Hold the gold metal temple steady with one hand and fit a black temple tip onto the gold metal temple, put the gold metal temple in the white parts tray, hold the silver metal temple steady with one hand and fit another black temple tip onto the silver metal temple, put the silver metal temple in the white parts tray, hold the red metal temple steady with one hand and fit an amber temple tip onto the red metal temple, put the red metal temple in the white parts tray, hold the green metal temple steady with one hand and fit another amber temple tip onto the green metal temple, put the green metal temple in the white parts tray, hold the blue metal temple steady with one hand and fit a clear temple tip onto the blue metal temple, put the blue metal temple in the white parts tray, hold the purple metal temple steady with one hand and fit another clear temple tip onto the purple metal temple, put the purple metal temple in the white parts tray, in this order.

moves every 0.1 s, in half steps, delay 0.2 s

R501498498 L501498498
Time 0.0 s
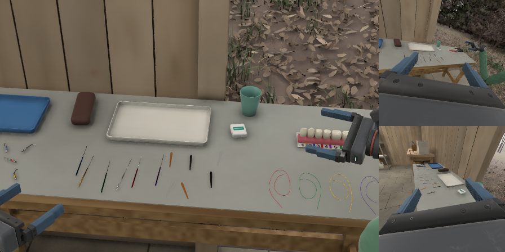C536 R576711535412507546543472586110e667803442 L428694456557507582582492444110e419746301

hold
L499498502502498501500
L496498505502496504500
L493500509504496508500
L486502515504494511500
L484504520506490515500
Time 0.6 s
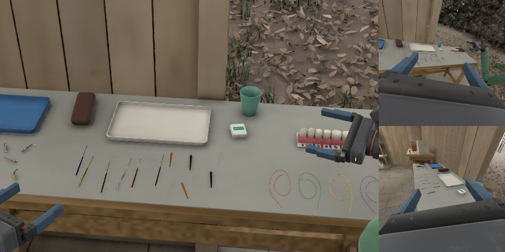C536 R576711535412507546543472586110e667804442 L427694457555507583584494445110e419746301

R500496497 L479504524508488516500
L476504527510486520500
L471504533511486524500
L469504537511484529500
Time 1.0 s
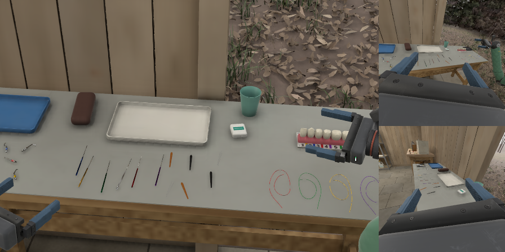C536 R576711535412507546543472586110e667803442 L423696462549509587587505451110e419746303

L464502540512482530500
L461500540513480535500
L459500542513480538500
L455498544515478542500
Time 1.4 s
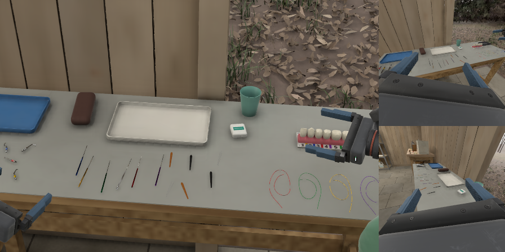C536 R576711535412507546543472586110e667803442 L416697470536510593589527463110e419746307

L454494545515478545500e497494533
L454490545517478549500e496490535
L454486545518476555500
L456482547517476559500
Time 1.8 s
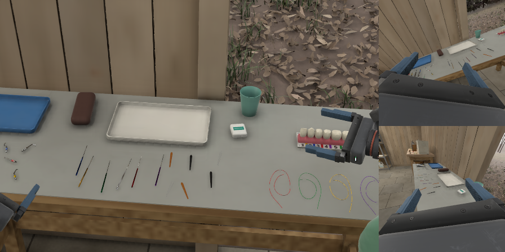C536 R576711535412507546543472586110e667804442 L406697480519509598580556479110e418744313

L459476546517476562500
L461468543517476566500e498490544
L468466541517478569500e498488542
L475460541518478575500e498486544
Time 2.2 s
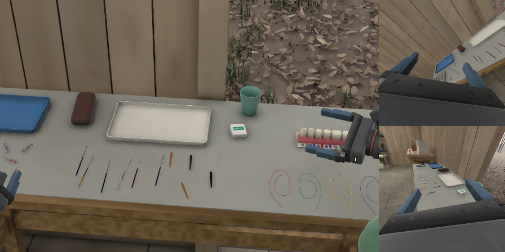C536 R576711535412507546543472586110e667803442 L397693490501501600551586499110e417743320

L484458540518478575500e500486546
L492452539516480576500
L502450540517480582500
L512450537516482584500
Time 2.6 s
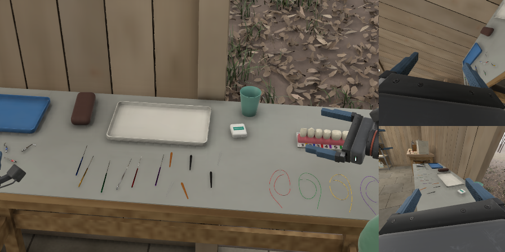C536 R576711535412507546543472586110e667803442 L393686499489486598499599514110e417740328

L528454539516482586500
L536452538517484589500
L550458539515486591500
L557462537515486591500e500472548
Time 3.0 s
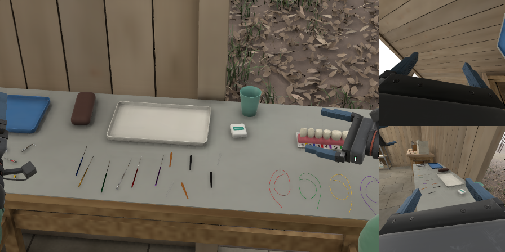C536 R576711535412507546543472586110e667803442 L396676508491468594441578521110e417736337

L570472537517488592500e506482553
L577482538516492594500e508482552
L582492539514494595500e506474551
L587504538514496595500
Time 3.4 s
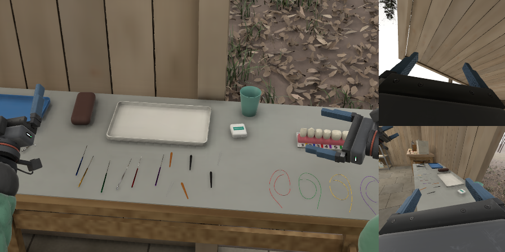C536 R576711535412507546543472586110e667803442 L408670516508457590405523519110e417732346

L588514536516498594500
L587526535514500592500e509474550
L584538535514502592500e511474551
L582550534513506594500e512474553
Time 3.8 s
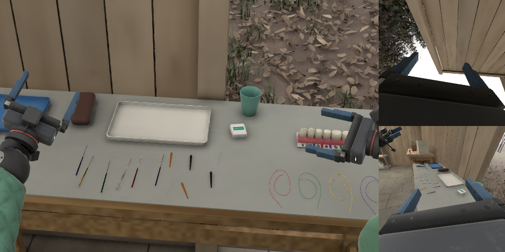C536 R576711535412507546543472586110e667803442 L426672525533462586411457515110e418726355

L573556530511508590500e510470549
L565566528509510589500e511470547
L556572523508512587500e513472545
L542578521505514585500e514474547
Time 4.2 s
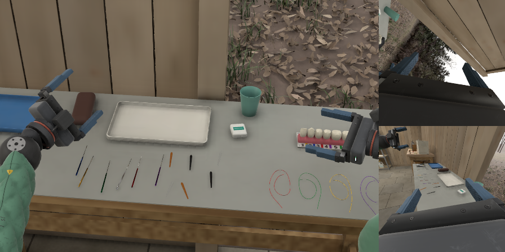C536 R576711535412507546543472586110e667803442 L442683532555484582457410512110e419721363

L533580516504516582500e515476545
L520578513502518578500e515474545
L511578511501520577500e517472544
L501576508499520573500e517474544
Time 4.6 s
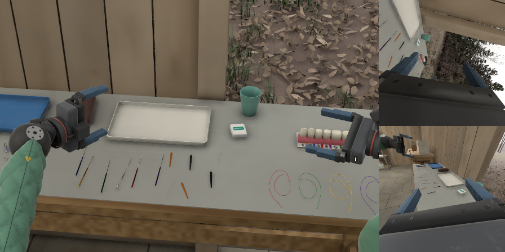C536 R576711535412507546543472586110e667804442 L450700537563517575516402508110e421715370

L492570504497520569500e516474538
L483564499495518565500e516480538
L476556499493518563500e517478536
L470554497491518557500e517478536
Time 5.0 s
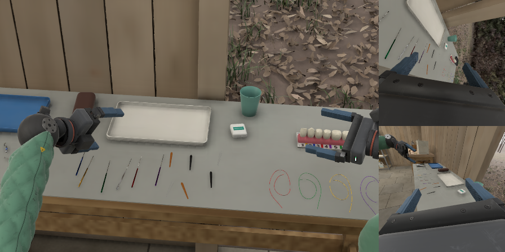C536 R576711535412507546543472586110e667804442 L450716539557549566563422503110e423710377

L468544495489518553500e518480535
L467536494490516548500e517482534
L465532493490514545500e517484531
L463526492489514543500e518486529
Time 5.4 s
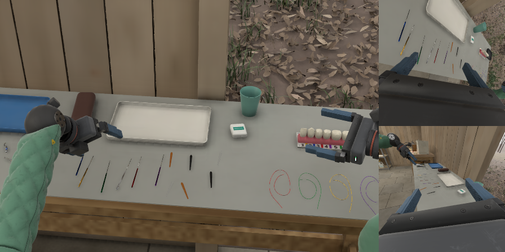C536 R576711535412507546543472586110e667804442 L443727539541572556588452497110e425705382

L465518490490514538500e516486528
L466514491490510533500e516488525
L469512491489508530500e516490525
L473508492491508524500e516496525
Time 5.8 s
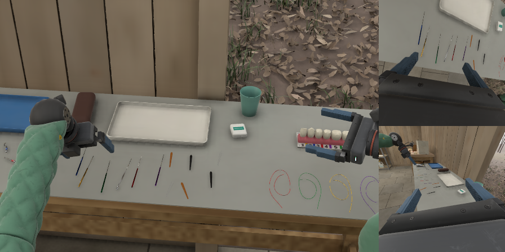C536 R576711535412507546543472586110e667803442 L435733538521586547598482489110e427701386

L478504493494508521500e512492520
L481502492495506516500e512496520
L485498493495504513500e512494517
L491498495495502509500e513500515
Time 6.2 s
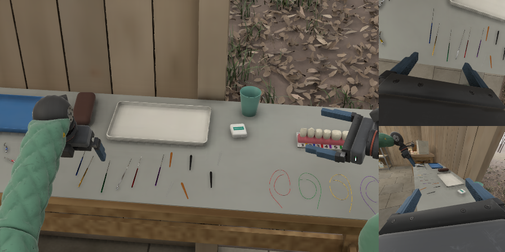C536 R576711535412507546543472586110e667803442 L430735537511590542599495485110e428699388

L495496496
L500496497500500503500
hold
hold
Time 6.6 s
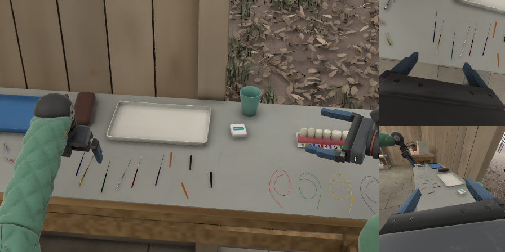C536 R576711535412507546543472586110e667803442 L428735536507592539599499484110e429698389

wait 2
L501496496
L499494494
L499494494
L501494496
hold
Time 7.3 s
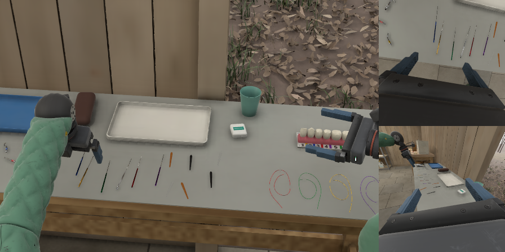C536 R576711535412507546543472586110e667803442 L429735536506592539599500484110e428698388

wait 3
R502498497
R504498498500500497500
R507500501498500493500e525484514
R507502501497500490500e538478520
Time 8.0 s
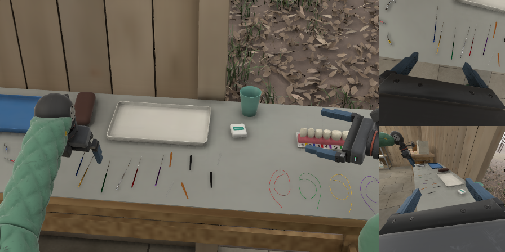C536 R576711535412507546543472586110e667803442 L429735536506592539599500484110e428698388

R509504502497500490500e545472520
R509504502497498488500e546470523
R510502503495498486500e550462527
R510504503497500485500e556456529
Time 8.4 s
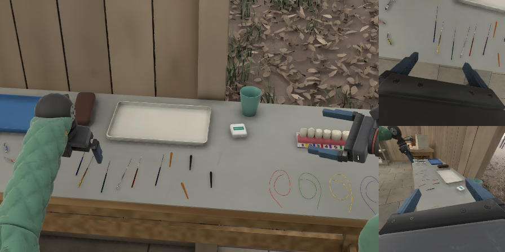C536 R578712536412514546541471586110e674800444 L429735536506592539599500484110e428698388

R510504503495500483500e562452531
R512504504495500481500e566444536
R512504504495500481500e566436539
R510504503496500479500e568430540
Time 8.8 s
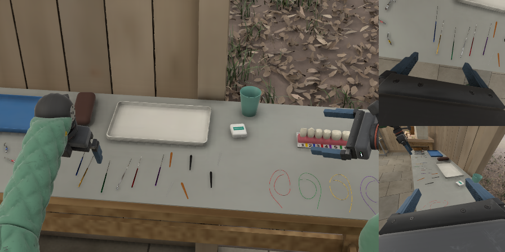C536 R580713537414525545537469588110e686791449 L429735536506592539599500484110e428698388

R506504502494498478500e565424543
R506502502494498478500e560418547
R503504502493500477500e559414548
R502502501493500477500e556408552
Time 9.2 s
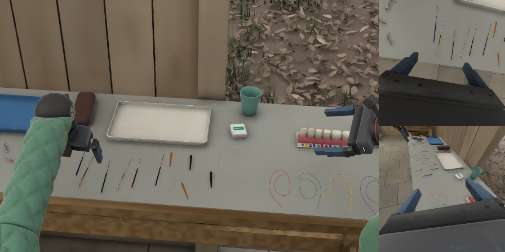C536 R581715538419539543531468589110e699778456 L429735536506592539599500484110e428698388

R499502502494500475500e549404554
R496504499496500476500e544404555
R493504499496498476500e535402556
R491504498494498478500e528404555
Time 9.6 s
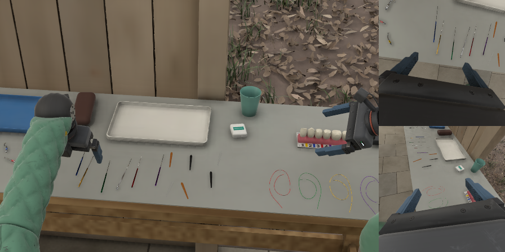C536 R582716539427554541526467591110e711760464 L429735536506592539599500484110e428698388

R488502499494500478500e521402557
R487504497496500479500e515408555
R485504496496500479500e508410555
R484506495496498479500e504412554
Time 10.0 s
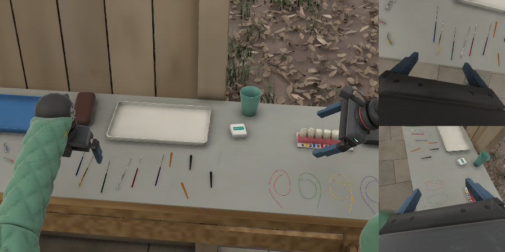C536 R579718540436566538520466592110e717742474 L429735536506592539599500484110e428698388

R482504494496498482500e499422550
R483504492497500485500e494428546
R483504492498500486500e488432544
R485504493498498486500e489438540
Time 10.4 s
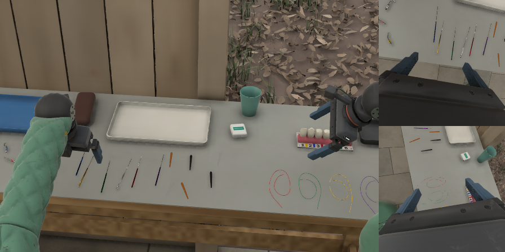C536 R576720539445575536515466593110e718725484 L429735536506592539599500484110e428698388

R485504493500498487500e489444537
R488504493499500489500e486450535
R491504493499500492500e489460527
R492500494499500494500
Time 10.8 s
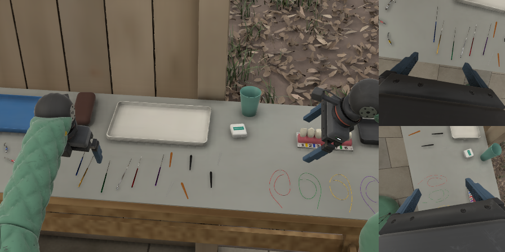C536 R573722538452581535511466593110e717714491 L429735536506592539599500484110e428698388

R494500495498500496500
hold
hold
hold
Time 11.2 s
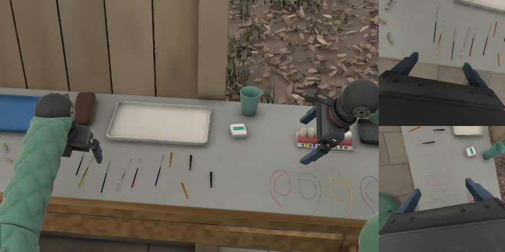C536 R571723538456583534510467594110e715709494 L429735536506592539599500484110e428698388

R501496496
hold
R499494494
R501494493
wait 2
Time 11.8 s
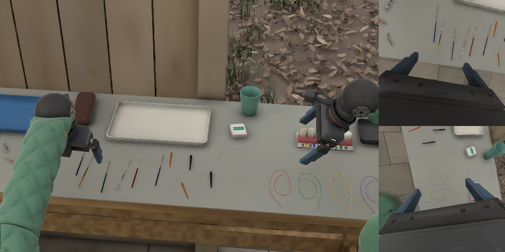C536 R571722537456583534510467594110e715708495 L429735536506592539599500484110e428698388

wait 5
R498498499500502500500
R498500499497504500500
R498500499e493498509
R500500500496504502500e491504508
R499502502496504502500e491504508
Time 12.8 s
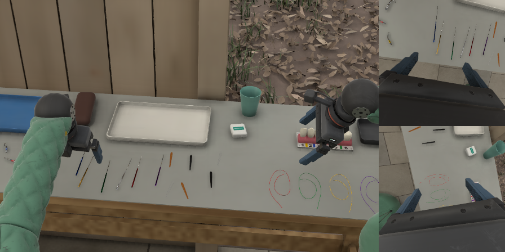C536 R571723537456583533511468594110e715709495 L429735536506592539599500484110e428698388

R497504500496506502500e490502510
R497504500496506502500
R497504500496506502500e490500510
R496504502493506502500
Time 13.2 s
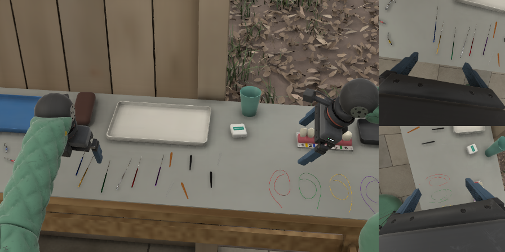C536 R570724538456584533514471595110e714710495 L429735536506592539599500484110e428698388

R496504502493508502500e489504511
R494506501493510502500e487506513
R494506501493508502500e485506513
R494508501493508502500e489504511
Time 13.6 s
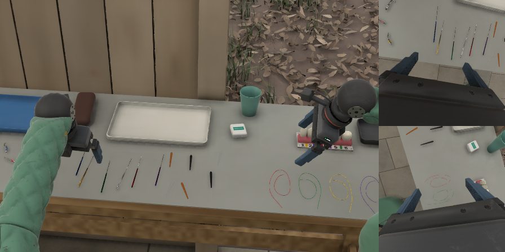C536 R570725539456584531519475595110e712712496 L429735536506592539599500484110e428698388

R493508502492510504500e486506512
R492508501492510504500e485506513
R492508501490510503500e483504515
R490510500492510501500e482504516
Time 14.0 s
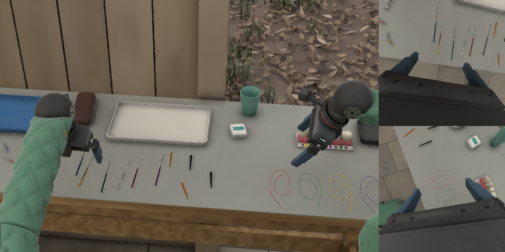C536 R568728540457585529526481595110e710715497 L429735536506592539599500484110e428698388

R489508501490512503500e482504516
R486510502490512503500e478506518
R486510502490512503500e482506516
R486510502490512503500e479504517
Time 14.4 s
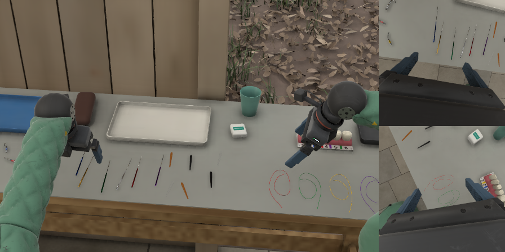C536 R566730540458587527533487593110e707718499 L429735536506592539599500484110e428698388

R487510500490512503500e479504517
R484508500490512503500e478504518
R483510499490512503500e478504518
R482508501489512501500e473502522
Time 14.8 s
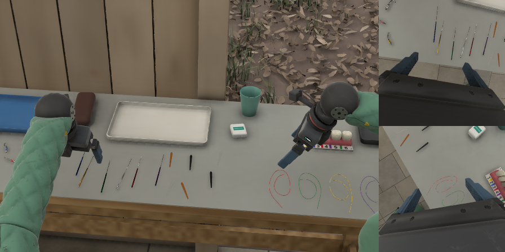C536 R563733541459588524542495591110e704721502 L429735536506592539599500484110e428698388

R482510501489514501500e474506520
R480508500490514500500e471500523
R480510497490512500500e473502522
R478508498490512500500e473502522
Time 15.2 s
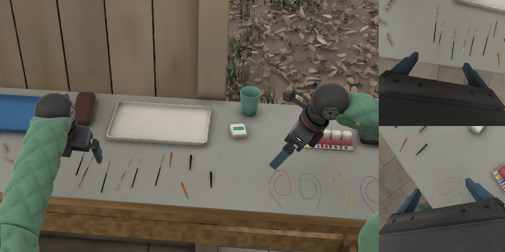C536 R559736542460589521550502587110e699723505 L429735536506592539599500484110e428698388

R480508500490514500500e471504521
R477506500490514500500e470504522
R477506497492514501500e468504521
R476506499492514501500e466506521
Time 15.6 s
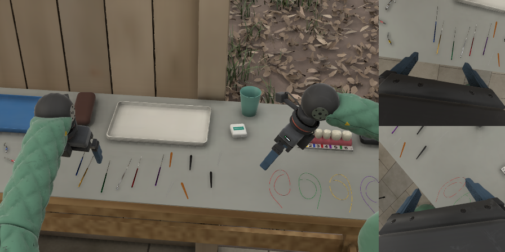C536 R555739542462591518558508581110e694724508 L429735536506592539599500484110e428698388

R477506500491514498500e466506521
R476506499491512498500e461504523
R477502497491512498500e463506522
R477502497491514498500e461510520
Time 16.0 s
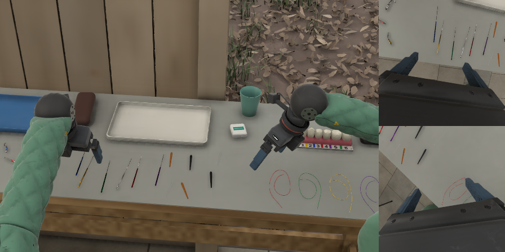C536 R549741543464592516566513574110e689724512 L429735536506592539599500484110e428698388

R476502499494514498500e461510520
R476502499494514498500e461508520
R477500500494514498500e461506520
R477498500494514498500e458504521
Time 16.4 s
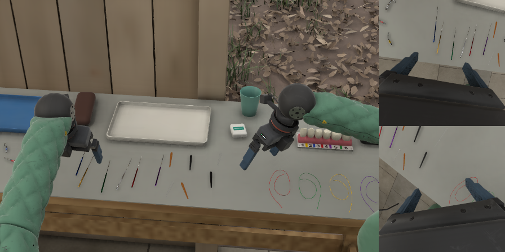C536 R544742543467593514573516567110e683724516 L429735536506592539599500484110e428698388

R477498500495514496500e458502521
R477496500495514496500e458500521
R477496500495514496500e460500519
R479496501495514496500e462500519
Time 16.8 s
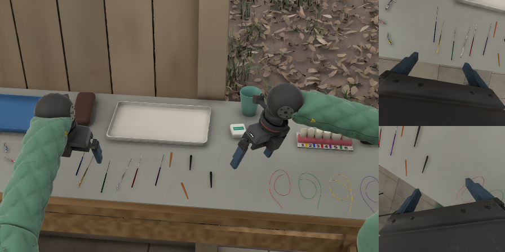C536 R539743543470595513579517558110e677722520 L429735536506592539599500484110e428698388

R482496501497514495500e462496519
R482494501498514496500e464498517
R482492501498514496500e464494517
R483492502498514496500e464492517
